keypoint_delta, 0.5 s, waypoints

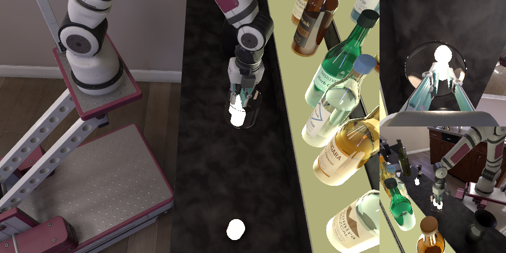R 154 699 564, -1 100 0, -99 -1 -10, 18. Camera 777, 1 83 55, 100 -1 0

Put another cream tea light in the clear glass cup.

R499466497496501500505501501
